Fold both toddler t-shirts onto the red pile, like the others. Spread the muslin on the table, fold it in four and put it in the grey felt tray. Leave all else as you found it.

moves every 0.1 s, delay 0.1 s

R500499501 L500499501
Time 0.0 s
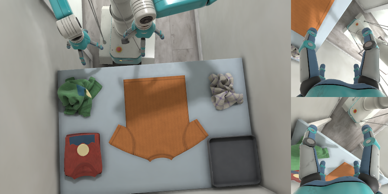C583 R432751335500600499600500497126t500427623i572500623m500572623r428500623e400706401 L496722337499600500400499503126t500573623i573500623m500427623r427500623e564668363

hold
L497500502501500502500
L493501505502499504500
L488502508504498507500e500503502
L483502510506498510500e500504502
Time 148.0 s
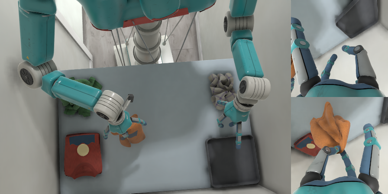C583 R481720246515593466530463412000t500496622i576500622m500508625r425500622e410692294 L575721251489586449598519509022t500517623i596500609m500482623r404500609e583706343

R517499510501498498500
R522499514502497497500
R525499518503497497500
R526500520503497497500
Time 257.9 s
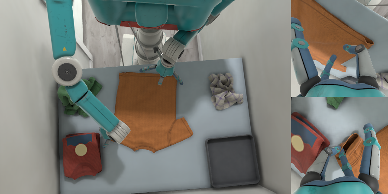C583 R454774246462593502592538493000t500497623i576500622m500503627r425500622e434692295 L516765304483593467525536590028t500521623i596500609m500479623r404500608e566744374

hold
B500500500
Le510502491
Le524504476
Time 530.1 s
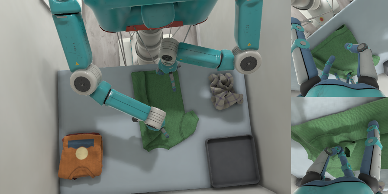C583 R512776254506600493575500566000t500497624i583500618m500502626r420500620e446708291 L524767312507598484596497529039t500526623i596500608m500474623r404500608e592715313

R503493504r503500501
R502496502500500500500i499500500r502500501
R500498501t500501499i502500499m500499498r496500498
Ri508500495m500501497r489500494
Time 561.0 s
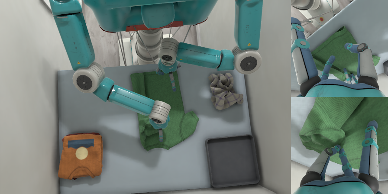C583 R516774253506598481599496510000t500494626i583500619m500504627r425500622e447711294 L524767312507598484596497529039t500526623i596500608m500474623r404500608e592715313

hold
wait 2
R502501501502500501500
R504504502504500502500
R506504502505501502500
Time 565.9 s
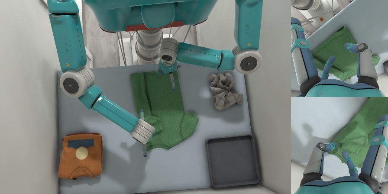C583 R497768242501600495600499509018t500485623i596500608m500517623r404500608e439705289 L524767312507598484596497529039t500526623i596500608m500474623r404500608e592715313

R499509500501499500500t500507497i499500501m500490496r501500501
R499511500501499500500t500501500i501500500m500497500r499500500
R500512500t500506497i499500501m500493496r501500501
R500512500t500498501i500500499m500503502r499500500
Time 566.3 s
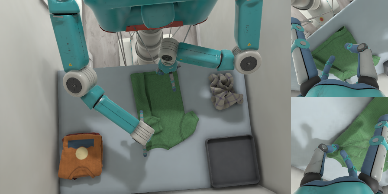C583 R497773242501600497600499510009t500489622i596500608m500511622r404500608e442706289 L524767312507598484596497529039t500526623i596500608m500474623r404500608e592715313

R500510501m500502502
R500509501i502500498
R499506500i502500498m500501501
R500504500i502500498
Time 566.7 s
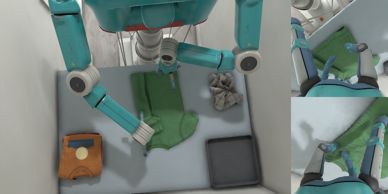C583 R497777241501600497600499510012t500487623i594500611m500513623r403500608e444707290 L524767312507598484596497529039t500526623i596500608m500474623r404500608e592715313

Ri502500498
hold
Ri502500498
hold
R500497501t500496500m500504500 Lt500496500m500505500
R499491501t500492500i502500498m500508500 L500498500t500495500
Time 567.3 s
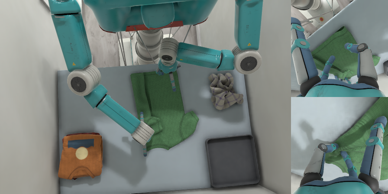C583 R497778241501600497600499510013t500487623i592500612m500513623r403500608e444707290 L524767312507598484596497529038t500526623i596500608m500474623r404500608e592715313

R499483501500501500500t500493500 L500496499
R499476501i504500496 L500495496t500493498i498500501m500511496r501500501
R497473504 L501495492t500499500i500500499m500502500r500500501
R493477514 L502496484500501500500i501500500m500499500
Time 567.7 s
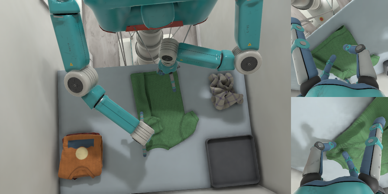C583 R497772242501600497600499509026t500480623i591500613m500520623r403500608e441706289 L524766311507598484596497529027t500520623i596500609m500480623r404500608e592714312

R488485526500500499500 L502497477500502500500
R486490538 L502497470500502500500
R486493545499500499500 L502498465500502499500
R491496546 L503498463501502500500
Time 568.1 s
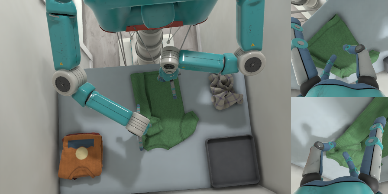C583 R492765252502600496600498509028t500479623i592500612m500521623r403500608e429709291 L525765301507598484596497526028t500520623i596500608m500480623r404500609e593710310

R495498544500499498500 L503499464501502500500
R498499543 L504499463501502500500
R497500543500499498500 L504499463501503500500
R497501542 L504498462501502501500
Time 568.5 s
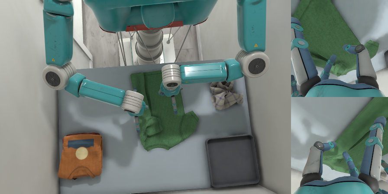C583 R489764273504600495599496510028t500479623i592500612m500521623r403500608e417716299 L526765283507599486597496523028t500521623i596500608m500479623r404500609e593704305

R498501542500499498500 L504498463501502501500
R500501541 L504499464501502500500
R503502540500500499500 L505500466502502500500
R509502536501500498500 L507500469502502501500
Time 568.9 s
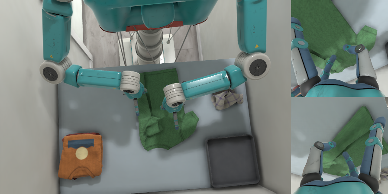C583 R489765291507600495599494511028t500479623i592500612m500521623r403500608e414721306 L528765267506599488598496520028t500521623i596500608m500479623r404500609e590700302

R513502532 L508501473501502501500
R513501524 L507501480501502500500
R509500516 L504500487
R504500509500500499500 L502500494
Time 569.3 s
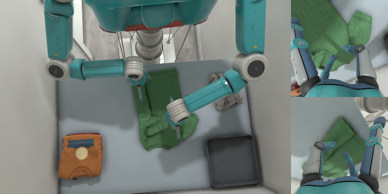C583 R493766303509600495599492511028t500479623i592500612m500521623r403500608e417725309 L531766256505599491599497517028t500521623i596500608m500479623r404500609e587699301

hold
hold
hold
Le500504502
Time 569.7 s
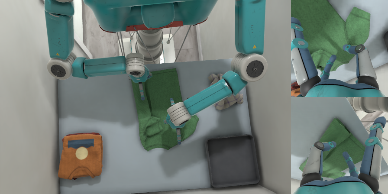C583 R494767304510599495599491511028t500479623i592500612m500521623r403500608e417726309 L531766255505599490599497517028t500521623i596500608m500479623r404500609e587699301

Le499514507
L499499502e496522512
Le493524514
L500498501500501500500e492523514
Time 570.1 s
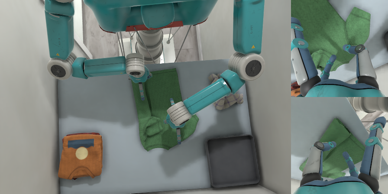C583 R494767304510599496599491511028t500479623i592500612m500521623r403500608e417726309 L531766255505599490599497517028t500521623i596500608m500479623r404500609e586704304

Le490523515
L499499501500500500500e488521515
Le490514510
hold
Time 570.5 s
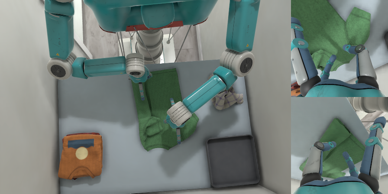C583 R494767304510599495599491511028t500479623i592500612m500521623r403500608e417725309 L531766255504599491599497516028t500521623i596500608m500479623r404500609e581715311

hold
L501498500
hold
hold
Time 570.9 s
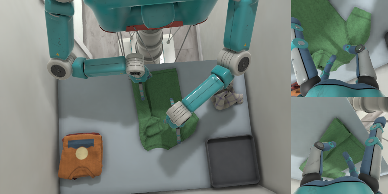C583 R494767304510599495599491511028t500479623i592500612m500521623r403500608e417726309 L531766255505599491599497516028t500521623i596500608m500479623r404500609e581715311

R505498502 L503499501
R510499504500500501500 L508499500
R518500507 L514500500501501501500
R526500510501499501500 L520502500502501501500
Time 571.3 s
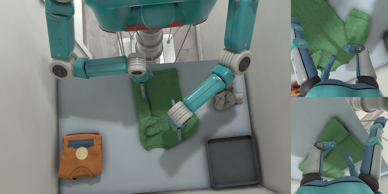C583 R497767305509600495599492511028t500479623i592500612m500521623r403500608e422726309 L534766255504599491599497516028t500521623i596500608m500479623r404500609e584715311

R531501512501499502500 L524503500503501501500
R535502512 L524504500503502501500
R538503511500500502500 L524504499503502501500
R538504510501500502500 L524504498502501501500
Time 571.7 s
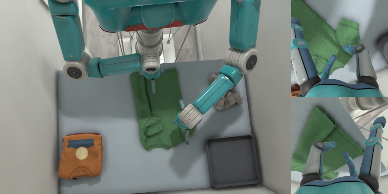C583 R509768309507600497599494511028t500479623i592500612m500521623r403500608e434728309 L542768255503600494599498514028t500521623i596500608m500479623r404500609e589715312

R538506509501500502500 L522506498502501502500
R538508508501500503500 L521508498503501501500
R532511506501500503500 L517510499503501501500
R523514504501500502500 L512513499
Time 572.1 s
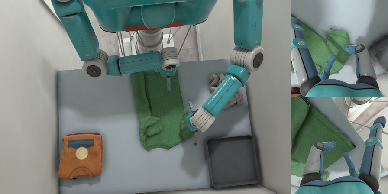C583 R527771313502600498599498511028t500479623i592500612m500521623r403500608e456726311 L553771254501600499599499512028t500521623i596500608m500479623r404500609e595715314

R513515502501500501500 L507515500
R506513502 L503513500
R502508501 L501508500
R501503501500500500500
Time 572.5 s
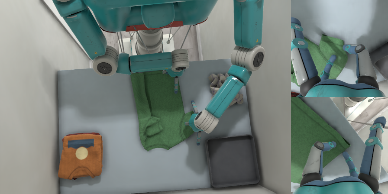C583 R532778314500600500599500511028t500479623i592500612m500521623r403500608e460726313 L556778253500600499599500512028t500521623i596500608m500479623r404500609e594716315

hold
hold
R499498500
L500499501
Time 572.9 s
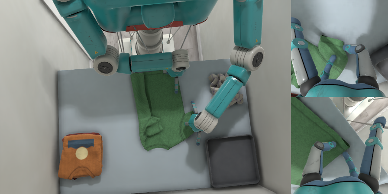C583 R533778314500600500599500511028t500479623i592500612m500521623r403500608e460726314 L556778253500600499599500512028t500521623i596500608m500479623r404500609e594716315

R500499500 L500500501
R500501501 L500501501
R500501501 L500501501
R500502501 L500501501
